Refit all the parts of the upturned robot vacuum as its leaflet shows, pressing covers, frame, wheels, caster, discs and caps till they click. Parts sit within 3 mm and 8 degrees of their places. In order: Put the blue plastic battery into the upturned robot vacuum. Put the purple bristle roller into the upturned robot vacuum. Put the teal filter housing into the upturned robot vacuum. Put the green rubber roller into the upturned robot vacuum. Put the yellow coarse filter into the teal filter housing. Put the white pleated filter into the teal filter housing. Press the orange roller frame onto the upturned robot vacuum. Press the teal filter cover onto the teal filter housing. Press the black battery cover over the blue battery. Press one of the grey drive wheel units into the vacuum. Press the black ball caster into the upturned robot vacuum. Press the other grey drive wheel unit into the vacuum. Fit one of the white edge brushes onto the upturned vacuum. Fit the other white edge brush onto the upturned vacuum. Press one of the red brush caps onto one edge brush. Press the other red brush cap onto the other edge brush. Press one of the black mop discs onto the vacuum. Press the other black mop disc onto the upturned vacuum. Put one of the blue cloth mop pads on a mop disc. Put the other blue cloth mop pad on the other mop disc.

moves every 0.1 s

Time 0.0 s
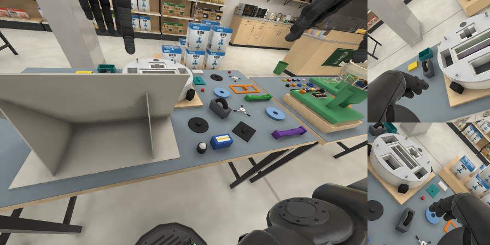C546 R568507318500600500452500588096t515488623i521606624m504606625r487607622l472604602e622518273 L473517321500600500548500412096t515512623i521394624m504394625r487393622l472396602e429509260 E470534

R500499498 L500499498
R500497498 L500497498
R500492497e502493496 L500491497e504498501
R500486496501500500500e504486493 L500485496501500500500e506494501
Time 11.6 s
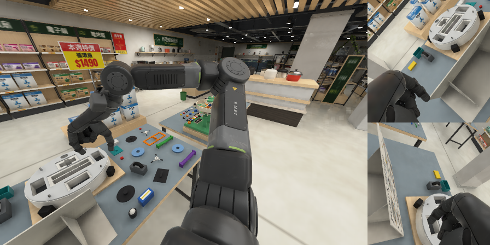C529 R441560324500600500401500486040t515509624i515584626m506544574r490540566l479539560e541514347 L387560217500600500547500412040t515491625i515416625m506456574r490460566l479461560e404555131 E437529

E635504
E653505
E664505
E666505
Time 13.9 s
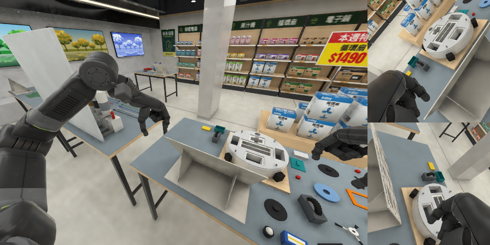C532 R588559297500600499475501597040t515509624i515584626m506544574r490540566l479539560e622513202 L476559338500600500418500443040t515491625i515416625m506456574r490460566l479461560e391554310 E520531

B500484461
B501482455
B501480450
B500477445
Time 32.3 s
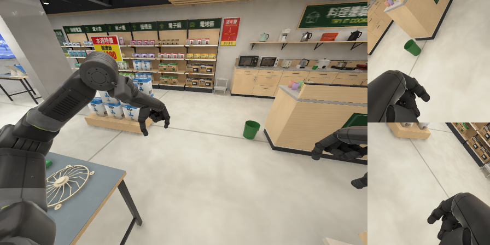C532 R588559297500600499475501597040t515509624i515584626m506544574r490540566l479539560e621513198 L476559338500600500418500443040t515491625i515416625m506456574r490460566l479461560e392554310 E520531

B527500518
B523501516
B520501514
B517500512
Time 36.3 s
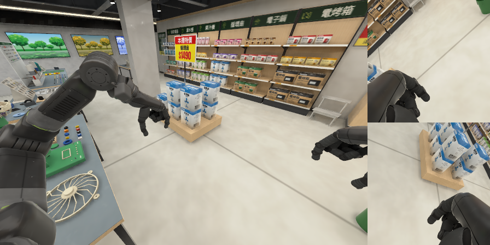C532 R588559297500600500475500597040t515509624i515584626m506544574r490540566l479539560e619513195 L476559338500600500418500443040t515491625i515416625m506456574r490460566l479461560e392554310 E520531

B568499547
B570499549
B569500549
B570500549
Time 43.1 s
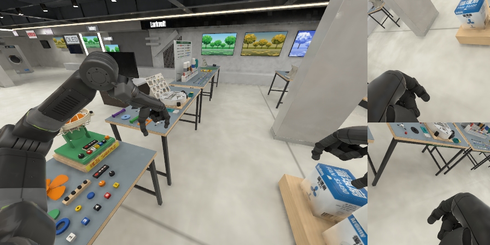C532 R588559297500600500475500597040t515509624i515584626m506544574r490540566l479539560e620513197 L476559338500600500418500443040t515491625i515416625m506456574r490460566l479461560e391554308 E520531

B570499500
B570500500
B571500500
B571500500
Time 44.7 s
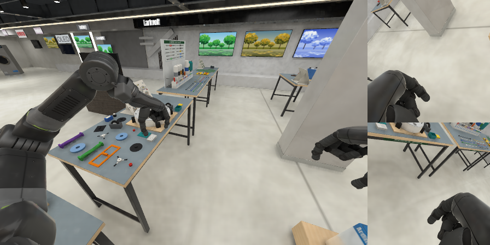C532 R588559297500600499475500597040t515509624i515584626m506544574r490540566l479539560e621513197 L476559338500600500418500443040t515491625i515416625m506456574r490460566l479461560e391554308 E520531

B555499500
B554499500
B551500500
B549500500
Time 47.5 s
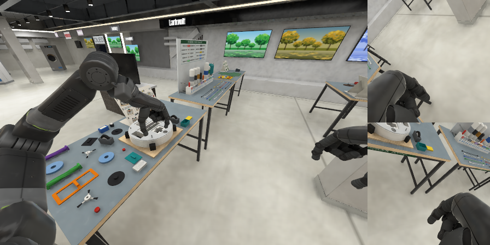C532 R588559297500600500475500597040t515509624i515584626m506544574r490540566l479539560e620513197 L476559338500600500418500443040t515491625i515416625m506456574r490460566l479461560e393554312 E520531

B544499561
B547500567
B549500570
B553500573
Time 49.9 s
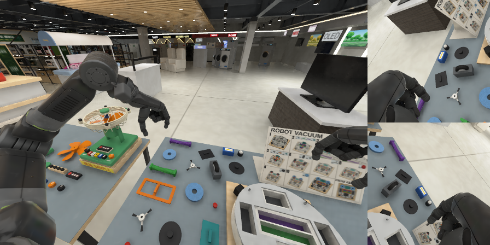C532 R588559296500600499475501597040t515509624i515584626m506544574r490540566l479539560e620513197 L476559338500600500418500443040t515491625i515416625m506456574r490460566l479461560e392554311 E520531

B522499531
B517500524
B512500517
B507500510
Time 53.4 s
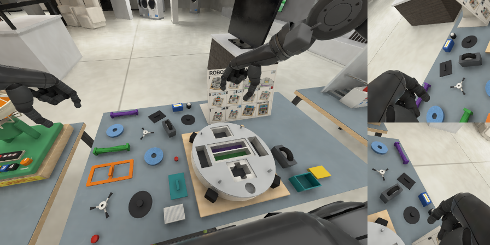C548 R540553333500600499428500570040t515509624i515584626m506544574r490540566l479539560e620509269 L422554309500600500460500409040t515491625i515416625m506456574r490460566l479461560e367556251 E489546

hold
R502499500
R505499501500502500500
R510499502501503500500
R514499503501505500500e506505492
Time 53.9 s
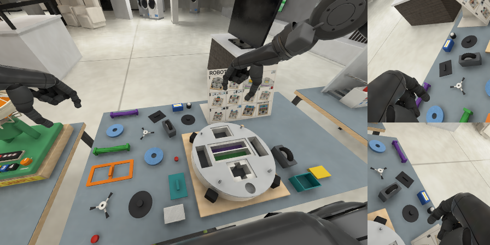C548 R542553333500600500430500571040t515509624i515584626m506544574r490540566l479539560e621510268 L422554309500600500459500409040t515491625i515416625m506456574r490460566l479461560e367556251 E489546

R519499503501506501500e507507489 L501499500
R522499504501507501500e508508487
R525500504501508501500e510512487
R528501504501509501500e511514486
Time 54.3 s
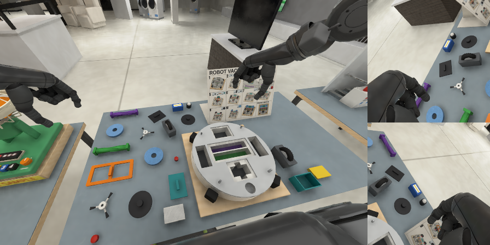C548 R551553335498600501437498578040t515509624i515584626m506544574r490540566l479539560e624514263 L423553309500600500459500409040t515491625i515416625m506456574r490460566l479461560e367556251 E489546

R529503504500510501500e511516486
R529505503500510502500e511519487
R528507503500510502500e511522489
R526508503499510502500e510524492
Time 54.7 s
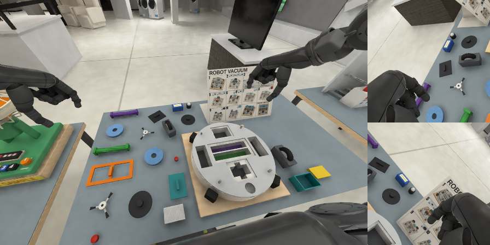C548 R563555336495600502449496586040t515509624i515584626m506544574r490540566l479539560e629523257 L423553309500600500459500409040t515491625i515416625m506456574r490460566l479461560e367556251 E489546

R523511503499509502500e509525493
R519513503499508503500e508528496
R514514504498507503500e507527500
R509516505498505502500e505528505
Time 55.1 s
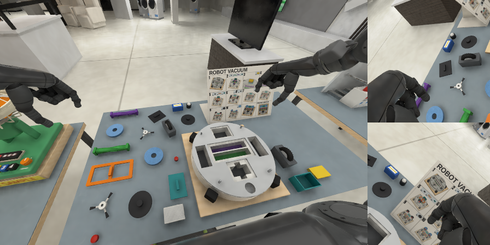C548 R571561337490600501460495592040t515509624i515584626m506544574r490540566l479539560e633535256 L423553309500600500459500409040t515491625i515416625m506456574r490460566l479461560e367556251 E489546

R505515506498504502500e502525509
R500515506498503501500e501526513
R496513507498503500500e499522516
R492511508e498519518
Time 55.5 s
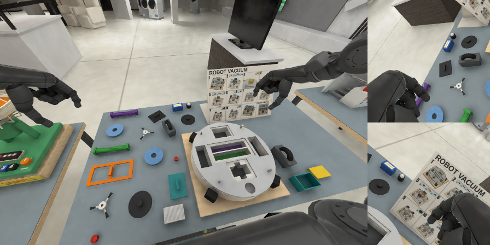C548 R572567340488599499465497594040t515509624i515584626m506544574r490540566l479539560e633545261 L423553309500600500459500409040t515491625i515416625m506456574r490460566l479461560e367556251 E489546

R490510508499501499500e496517519
R488508508499500498500e495514521 Le499499499
R486506508500499497500e494509521
R486503508501499496500e494506521
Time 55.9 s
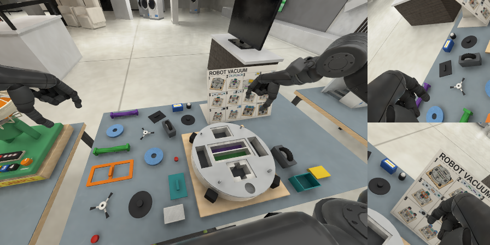C548 R567571343491600498465499594040t515509624i515584626m506544574r490540566l479539560e631552269 L423554309500600500459500409040t515491625i515416625m506456574r490460566l479461560e367557251 E489546

R487502507500500496500e494503518 Le499500500
R488500507501500496500e494501517 L499500500
R490499506501499497500e494500515
R491499504501499497500e495498512
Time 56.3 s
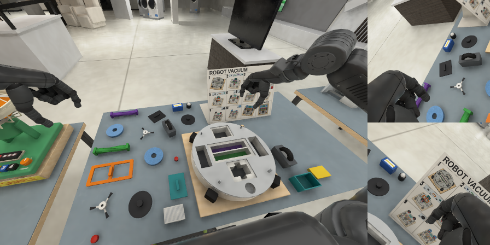C548 R563571346496600499464500593040t515509624i515584626m506544574r490540566l479539560e629552276 L422553309500600500460500409040t515491625i515416625m506456574r490460566l479461560e367556250 E489546

R493499503501500497500e496498509
R494498503501500497500e496497507 Le500502501
R496499502
hold
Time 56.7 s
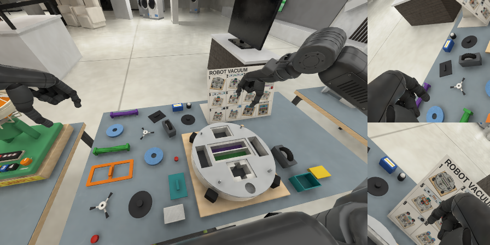C548 R561571348500600500464500593040t515509624i515584626m506544574r490540566l479539560e627551280 L423553309500600500459500409040t515491625i515416625m506456574r490460566l479461560e367556251 E489546

hold
hold
R490504502t500504500i500499500
R478510505501501500500i500498500
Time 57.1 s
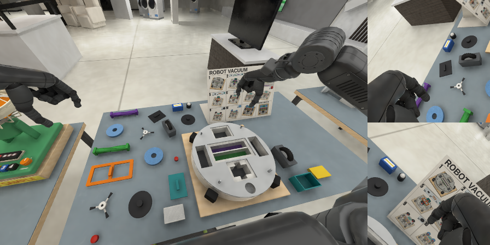C548 R559572348500600500464500593039t515510624i515584626m506544574r490540566l479539560e627551281 L422553309500600500459500409040t515491625i515416625m506456574r490460566l479461560e367556251 E489546

R466516509500502500500
R460519512500502500500t500504500i500497500
R455522515500502499500t501517498i501484498m500500498r500500498l500500498
R453523518500503499500t500501500i500498500m501500500r499500500l500500499
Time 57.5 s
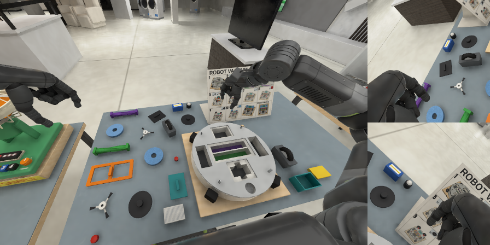C548 R544580353500600500467500594028t515517624i515578626m506544574r490540566l479539559e618554294 L423553309500600500460500409040t515491625i515416625m506456574r490460566l479461560e367556251 E489546

R452524521501503500500t500495500i500503500m500500501r500500501l500500501
R454524524501503500500i499508500m500500501r500500501l500500501
R457524527501503500500e461510531
R459524529501503501500
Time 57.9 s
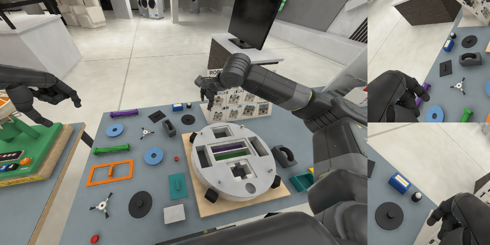C548 R524590363501600500471501596034t515513624i515581625m506544574r490540566l478539560e602560309 L423553309500600500460500409040t515491625i515416625m506456574r490460566l479461560e367556251 E489546

R460524532501503501500
R462524535501503500500
R465523537501503500500
R468523539
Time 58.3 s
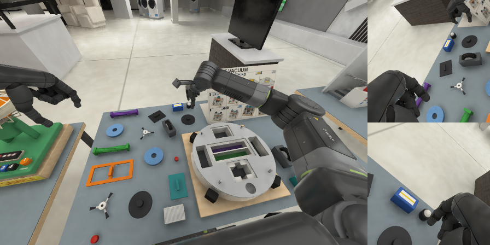C548 R508600378500600500475501597035t515513624i515581625m506544574r490540566l478539560e584564319 L423553309500600500460500409040t515491625i515416625m506456574r490460566l479461560e367556251 E489546

R471523541501502500500e456506513
R474523541501503500500e454504511
R479520537501503501500e458504507
R484518533501502501500e462504504
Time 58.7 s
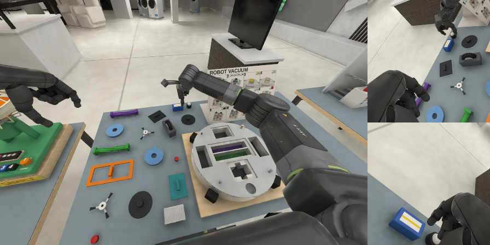C548 R496611394501600499478501598035t515513624i515581625m506544574r490540566l478539560e566567324 L423554309500600500460500409040t515491625i515416625m506456574r490460566l479461560e367556250 E489546

R490515526
R494512518502501500500
R499507509
hold
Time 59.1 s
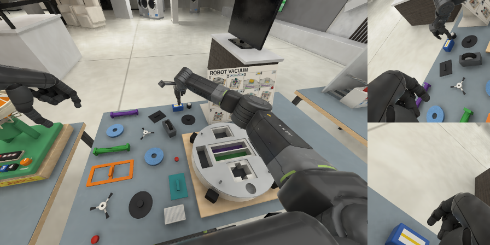C548 R493616403501600500479500598035t515513624i515581625m506544574r490540566l478539560e556568324 L423554309500600500460500409040t515491625i515416625m506456574r490460566l479461560e367556250 E489546

hold
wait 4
R501498499
hold
hold
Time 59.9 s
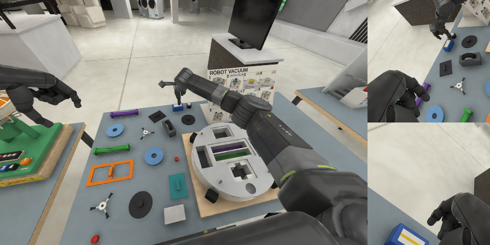C548 R493616403501600501480499598035t515513624i515581625m506544574r490540566l478539560e556568324 L423554309500600500459500409040t515491625i515416625m506456574r490460566l479461560e367556250 E489546

R499508501499500501500
R497517502
R497521501
R499517500t500504500i500497500
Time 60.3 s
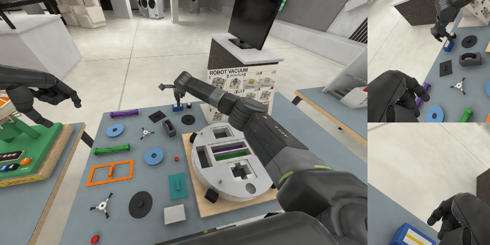C548 R492622404500600499480500598035t515513624i515581625m506544574r490540566l478539560e553571324 L423554309500600500460500409040t515491625i515416625m506456574r490460566l479461560e367556250 E489546

R501514499t500506500i500495500
R502509499i500495500
R502506499t500504500i500495500
Rt500504500i500495500
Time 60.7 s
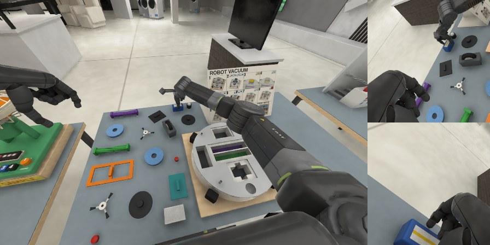C548 R492627404500600500480500598026t515518624i515576625m506544574r490540566l478539560e553573323 L423554309500600500460500409040t515491625i515416625m506456574r490460566l479461560e367556250 E489546

Ri500495500
Rt499504500i500495500
Rt499504500i500501500
R501499499t500504500
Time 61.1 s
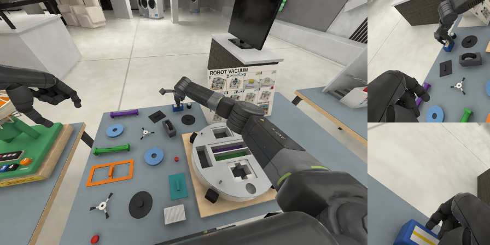C548 R492627404500600500480500598021t515522624i515573625m506544574r490540566l478539560e553573323 L423554309500600500459500409040t515491625i515416625m506456574r490460566l479461560e367556250 E489546

Ri501494499
Rt501512497i502485497m500500497r500500497l501500498
R501497500t502520494i503477494
R501489499t502522494i503477494m500500497r500500497l501500497
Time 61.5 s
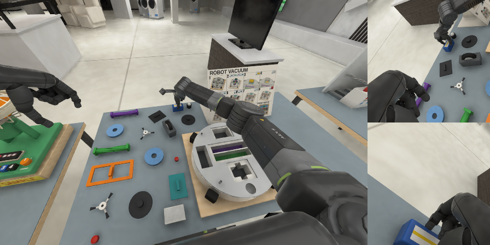C548 R492627404500600499480500598018t515524624i516571625m506544571r490540564l479539558e552573323 L423554309500600500459500409040t515491625i515416625m506456574r490460566l479461560e367556250 E489546

R500479497t502522494m500500497r500500497
R500472485500498500500m500500497r500500497l501500497
R499469472499495500500t502522493m500500497r500500497e526490501
R499468460499493501500m500500497r500500497l500500498e531489501
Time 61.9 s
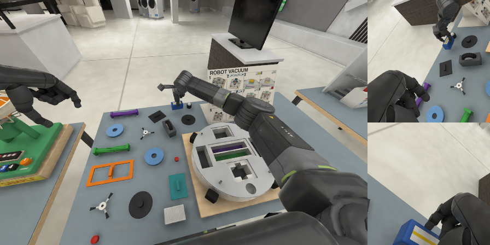C548 R491616396500600499475500597018t515524624i516570625m506544568r490540560l479539555e559570323 L423554309500600500459500409040t515491625i515416625m506456574r490460566l479461560e367556250 E489546

R498468454499492501500m500500497l500500498
R498467450498491500500m500500497r500501497l500501498
R497467450498491500500
R497467450498491500500m500501498l500501499
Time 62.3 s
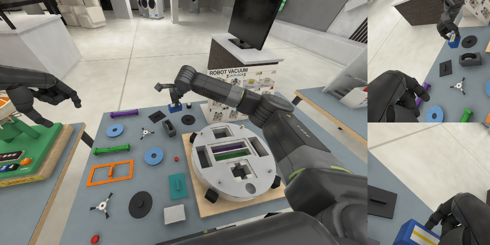C548 R489603376499600498464501593018t515525624i516570626m506544564r490541557l479540552e570567323 L423554309500600500459500409040t515491625i515416625m506456574r490460566l479461560e367556250 E489546

R497469451497491500500e515488499
R498471456498492500500i502477493m500501498r499501499l500501499e511487500
R499476463498493500500e507489500
R499483471498494500500
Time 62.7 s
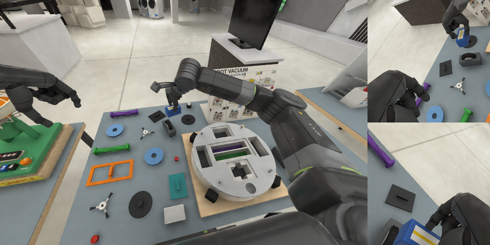C548 R488593359500600496454503589018t515524624i515570625m506545562r490542557l478541551e576562322 L423553309500600500459500409040t515491625i515416625m506456574r490460566l479461560e367556251 E489546

R499490478499496500500t503522494r500502499l500501499
R500495487499498500500
hold
hold
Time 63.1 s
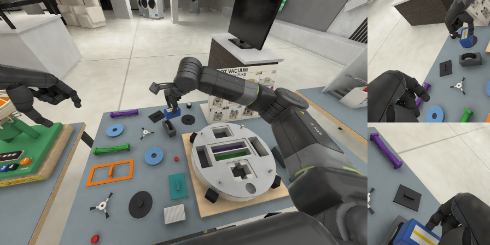C548 R488591354500600495451504587018t516524624i515570625m506545562r490543556l478542551e576561322 L423554309500600500460500409040t515491625i515416625m506456574r490460566l479461560e367556251 E489546

hold
B500500499
B498498493
B494494480
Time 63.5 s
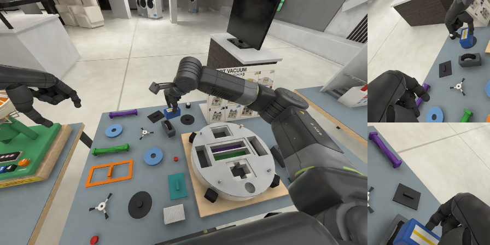C548 R488591354500600495451505587018t516524624i515570625m506545562r490543556l478542551e576561323 L423554309500600500460500409040t515491625i515416625m506456574r490460566l479461560e367556250 E489546

Rt501522494 B490490465
B486486452
B483483442
B481480433
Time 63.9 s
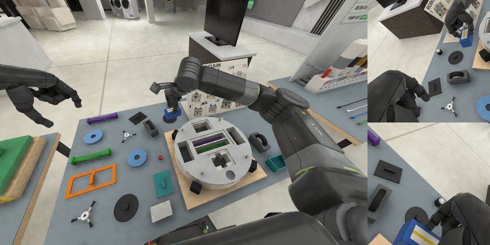C548 R488591354500600495451504587018t516524624i515570625m506545562r490543556l478542551e573561324 L423553309500600500459500409040t515491625i515416625m506456574r490460566l479461560e366556248 E489546

B479479428
B478479426
B479480428
B480482433
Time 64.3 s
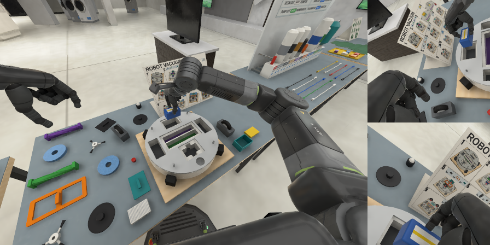C548 R488591354500600495451504587018t516524624i515570625m506545562r490543556l478542551e572561325 L423553309500600500460500409040t515491625i515416625m506456574r490460566l479461560e365556248 E488546

B482483440
B486486450
B490489463
B494493477
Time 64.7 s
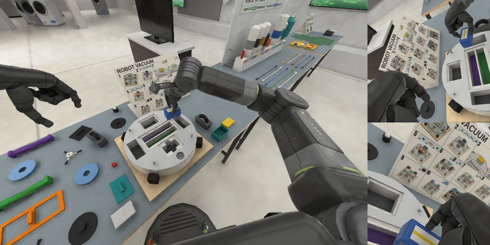C548 R488591355499600495451504587018t516524624i515570625m506545562r490543556l478542551e574561323 L422553309500600500459499409040t515491625i515416625m506456574r490460566l479461560e366556250 E488546

Rt500522494
hold
hold
hold
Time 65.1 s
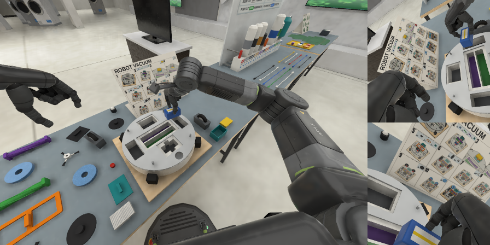C548 R488591354500600495451504587018t514524624i515570625m506545562r490543556l478542551e577561322 L423554309500600500460500409040t515491625i515416625m506456574r490460566l479461560e368556251 E489546

hold
hold
hold
hold
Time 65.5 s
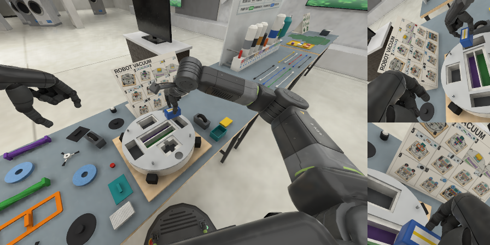C548 R488591354500600495451504587018t514524624i515570625m506545562r490543556l478542551e576561322 L423553309500600500459500409040t515491625i515416625m506456574r490460566l479461560e367556251 E489546

R501499498 L499500499
R500501489500498500500 L490505501500497500500t500495500i500505500
R500504479500496500500 L480511503500493500500t500491500
R499507469499495500500 L468518504500490500500t500496500i500505500
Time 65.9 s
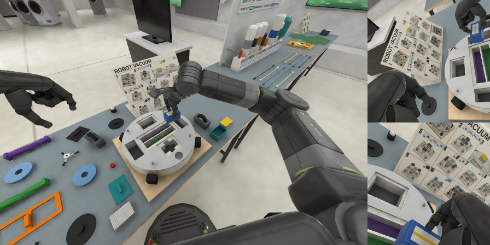C548 R487593349500600495448504585018t514524624i515570625m506545562r490543556l478542551e577562322 L417557310500600499465499406032t515485625i515420625m506456574r490460566l479461560e366557246 E489546

R498509463499494500500 L461522506501489500500t500497500i500505500
R498510458499492500500 L454525507501487500500t500497500
R498511457498492500500t503522494 L451527508500485500500
R499511460498493499500 L451528509500485501500t500492499i501509499m500500499r500500499l500500499
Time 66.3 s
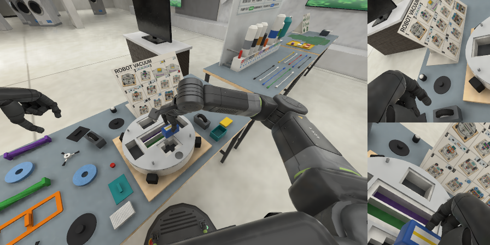C548 R486598332501600493439506579018t514524624i515570625m506545562r490543556l478542551e578566321 L397569314501600499485500401026t515482625i515424625m506456574r490460566l479461560e363558231 E489546

R499511466499494499500e498504500 L451528509500485501500t500499500i500501500m501500500r500500499
R499510475499495500500 L450529509500485501500m500500501r499500500
R500508483499497500500 L451528508501485501500m500500501r500500501
R501505490499498500500 L451528508501485500500
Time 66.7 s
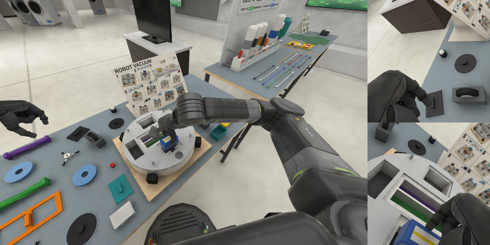C548 R486602322502600492435507575018t515524624i515570625m506545562r490543556l478542551e578568321 L375581318500600500506500400025t515481625i515425625m506457575r490460566l479461559e363557222 E489546

L450528509501485500500
L449528509500485501500
L451528509500485501500
L451529510500485501500
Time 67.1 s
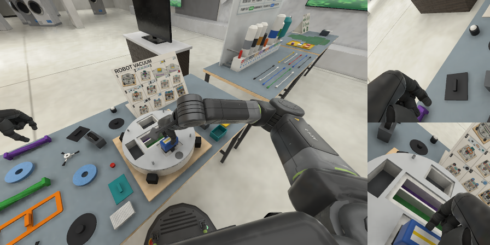C548 R486602322502600492434507575018t515524624i515570625m506545562r490543556l478542551e578569321 L353594322501600499528499404025t515481625i515425626m506457575r490460566l479461559e363559222 E489546

L451528510501485501500
L451528509501485501500
L452528509500485500500e503513520
L452528509500485500500
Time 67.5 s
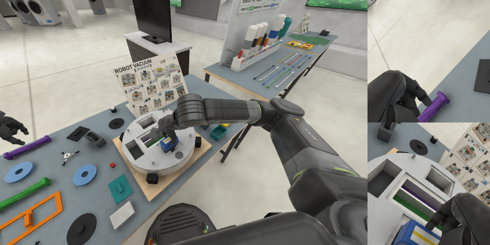C548 R486602322502600492434507575018t515524624i515570625m506545562r490543556l478542551e578569321 L332606326501600499548499412025t515481625i515425626m506457575r490460566l479461559e364564229 E489546

L453526510501486501500
L459524509501487501500
L465520508500489501500
L474517506500492501500
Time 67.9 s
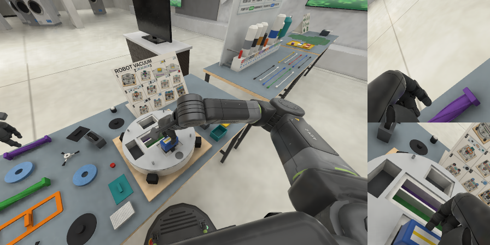C548 R486602322502600492434507575018t515524624i515570625m506545562r490543556l478542551e578569320 L314617329501600499562499422025t515481625i515425626m506457575r490460566l479461559e367570240 E489546

L483514504500494501500
L493507502
L499500501501499501500
hold
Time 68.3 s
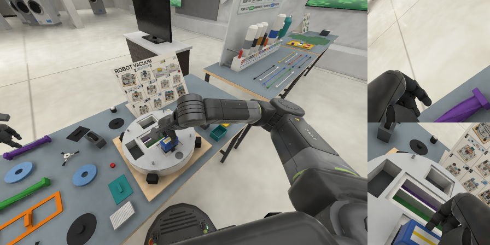C548 R486602322502600492434507575018t515524624i515570625m506545562r490543556l478542551e578569320 L311620330500600500565500424025t515481625i515425626m506457575r490460566l479461559e369572245 E489546

L502498500
hold
hold
L502497500
L503496500
